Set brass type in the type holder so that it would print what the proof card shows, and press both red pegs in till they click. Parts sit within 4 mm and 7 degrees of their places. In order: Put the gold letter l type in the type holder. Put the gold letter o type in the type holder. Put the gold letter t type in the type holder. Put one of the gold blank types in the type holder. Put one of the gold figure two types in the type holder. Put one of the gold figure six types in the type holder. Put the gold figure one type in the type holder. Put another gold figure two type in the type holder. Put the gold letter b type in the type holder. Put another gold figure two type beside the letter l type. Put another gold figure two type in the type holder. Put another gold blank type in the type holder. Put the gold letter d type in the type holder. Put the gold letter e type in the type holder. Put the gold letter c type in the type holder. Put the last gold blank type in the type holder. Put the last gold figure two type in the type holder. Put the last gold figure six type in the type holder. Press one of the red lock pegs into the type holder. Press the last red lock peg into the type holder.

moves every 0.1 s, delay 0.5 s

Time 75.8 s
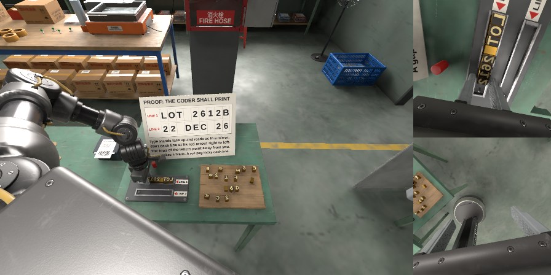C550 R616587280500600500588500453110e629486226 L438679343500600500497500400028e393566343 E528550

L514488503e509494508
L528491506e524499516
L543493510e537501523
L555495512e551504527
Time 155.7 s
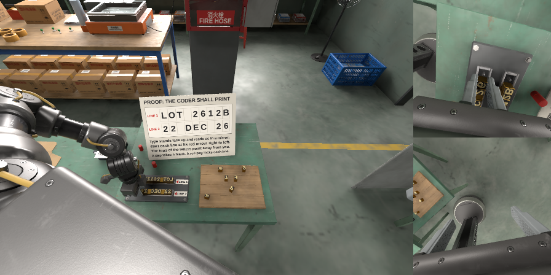C550 R617587280500600500588500453110e629486226 L433678329500600500503500600018e383571334 E528550

L501501499500500500507
hold
hold
hold
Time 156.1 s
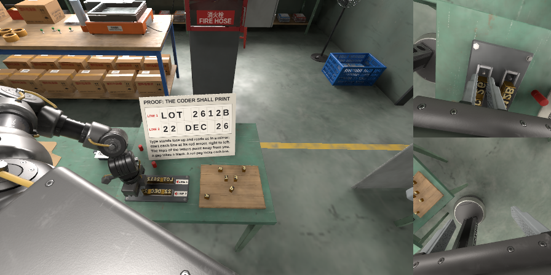C550 R617587280500600500588500453110e629486226 L434679329500600500503500600018e384571334 E528550

L500495500
L500490500
L500484500
L500482501500500500508
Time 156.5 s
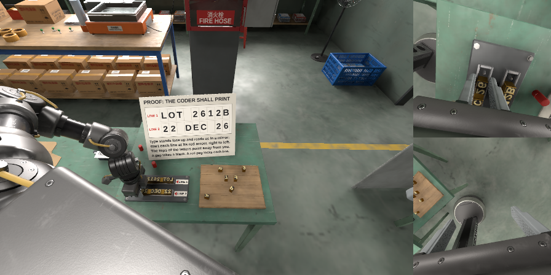C550 R616587280500600500588500453110e629486226 L434679329500600500503500600025e384572334 E528550

L501483506499502500500
L503486513499505500500
L505490526500511500500
L507492538500517500500
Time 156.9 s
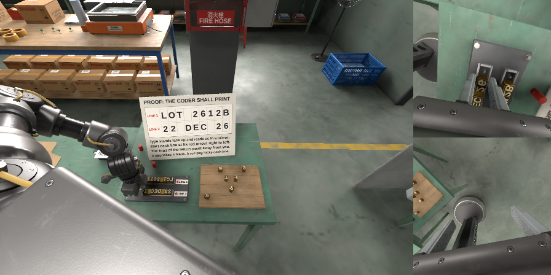C550 R617587280500600500588500453110e629486226 L434676329500600500503500600025e383571334 E528550

L509496548500521500500
L510499553500523500500e520497517
L510503552500522500500
L509505547501520500500
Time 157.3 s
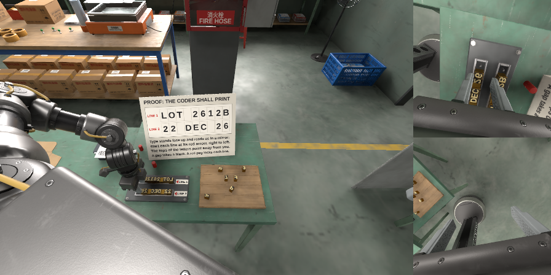C550 R617587280500600500588500453110e629486226 L434670333500600500508500600033e382568334 E528550

L506509533501515500500
L504510521501510500500
L501508509
hold
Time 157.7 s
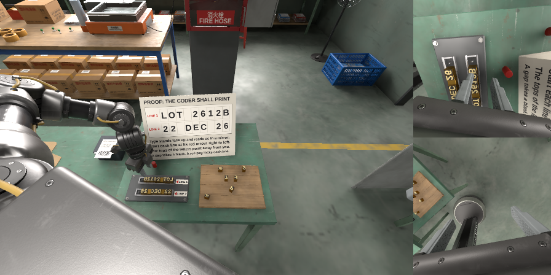C550 R617587280500600500588500453110e629486226 L438669351500600499536500593033e387566339 E528550

hold
hold
L498505501
L496511502
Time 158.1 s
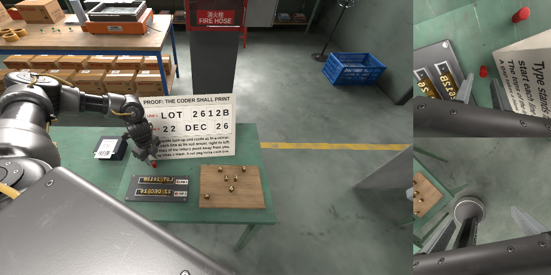C550 R616587280500600500588500453110e629486225 L440672363500600500552500585033e394567343 E528550

L496517501
L498519501
L499516500
L500511500500500500475
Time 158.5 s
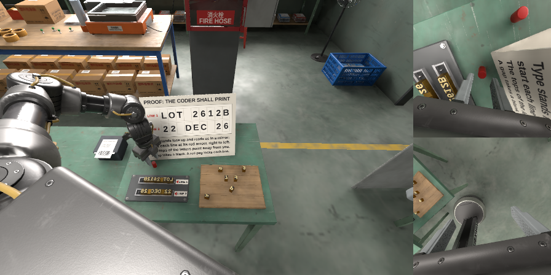C550 R617587280500600500588500453110e629486226 L440673364500600500552500585033e394568344 E528550

L500505499
hold
hold
hold
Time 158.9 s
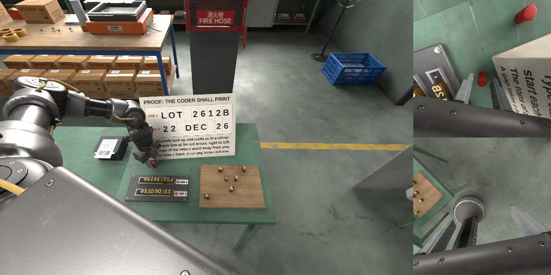C550 R617587280500600500588500453110e629486226 L439679364500600500552500585033e395571343 E528550

hold
L500499500
L500491500
L500482500
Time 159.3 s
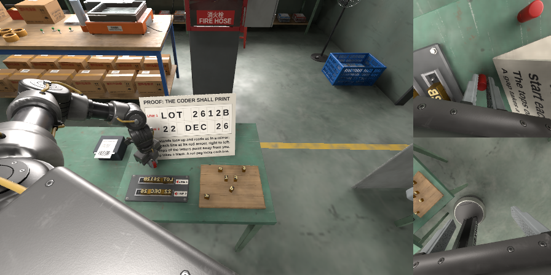C550 R616587280500600500588500453110e629486226 L439681364500600500552500585017e396573344 E528550

L500473501
L499469498500499500500
L496473490500493500500
L491481479499485501500
L484489464499475501500e477490485
L480494453500467500500e473490480
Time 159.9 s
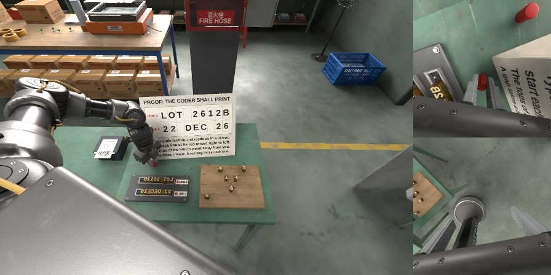C550 R616587280500600500588500453110e629486225 L439678364500600500552500585016e395571343 E528550

L481501455500469500500e475496480
L486506466499477499500e484500485
L493505483499488500500
L498502494500495500500
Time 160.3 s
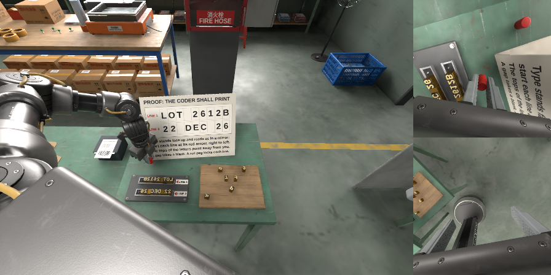C550 R616587280500600500588500453110e629486226 L437668361500600500544500590016e390566341 E528550

hold
hold
hold
L498504499
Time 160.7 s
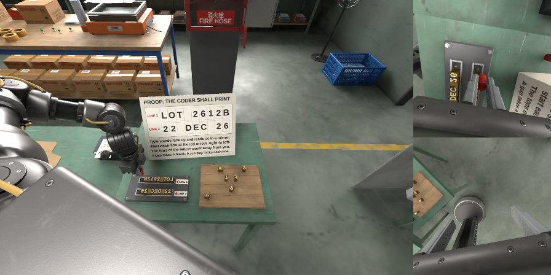C550 R617587280500600500588500453110e629486226 L431667345500600500507500600016e381564334 E528550

L497509500
L498514500
L499514501
L501511500
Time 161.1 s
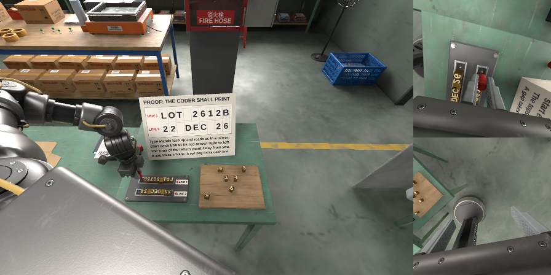C550 R616587280500600500588500453110e629486225 L430668343500600500503500600016e380564333 E528550

L502508499
L503507499
L501508500
L500506500
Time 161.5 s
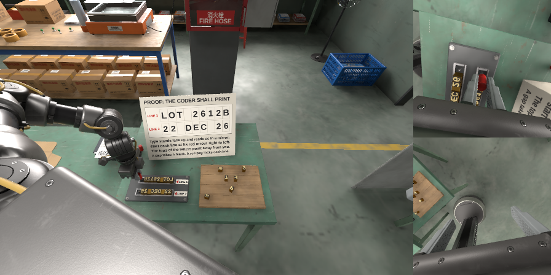C550 R617587280500600500588500453110e629486226 L429671343500600500503500600016e381565334 E528550

hold
hold
L500504500
L500507500
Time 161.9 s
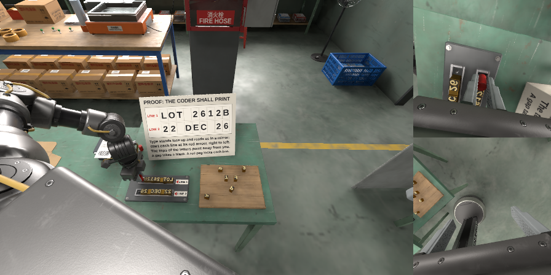C550 R617587280500600500588500453110e629486226 L430675343500600500503500600016e382567334 E528550

L500508500
L500509500
L500510500
L500508500
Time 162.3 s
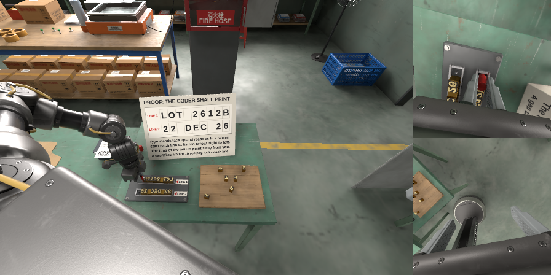C550 R616587280500600500588500453110e629486226 L430676343500600500503500600016e382568334 E528550

L500508500
hold
hold
hold
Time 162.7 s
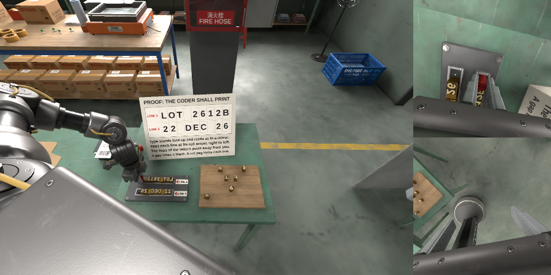C550 R616587280500600500588500453110e629486226 L430678344500600501503499600016e383569335 E528550

L499503499
L499499499
hold
hold
L500498500
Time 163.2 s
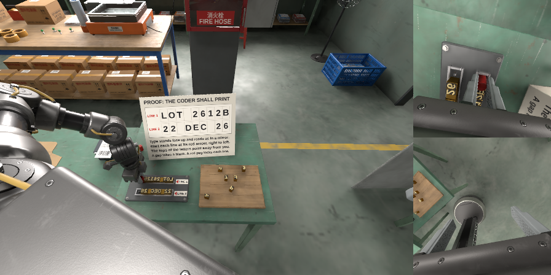C550 R616587280500600500588500453110e629487226 L430678344500600501503499600016e383569335 E528550

hold
hold
L500498500500500500515
L500498500500500500509
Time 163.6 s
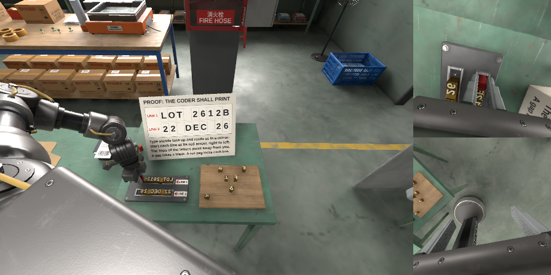C550 R617587280500600500588500453110e629486225 L430678343500600500503500600016e383569334 E528550

hold
L500500499
hold
hold
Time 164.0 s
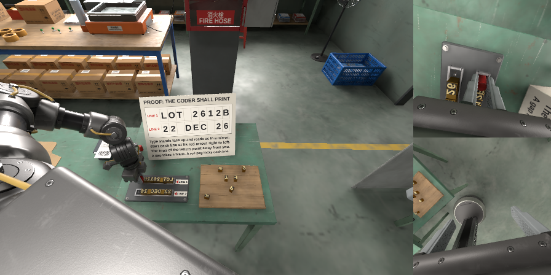C550 R617587280500600500588500453110e629486225 L430678343500600500503500600016e383569334 E528550

L500498500500500500504
L500493500
L500487500
L500482500
L502481498
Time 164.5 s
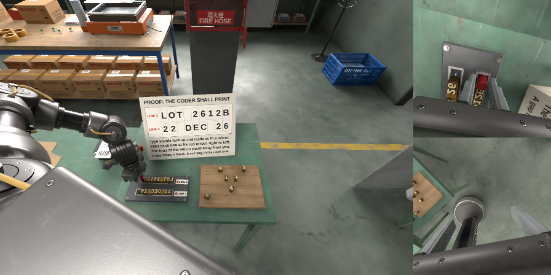C550 R616587280500600500588500453110e629486226 L430678343500600500503500600025e383569335 E528550

L505483494
L511483488500500500504
L516478482
L517476480
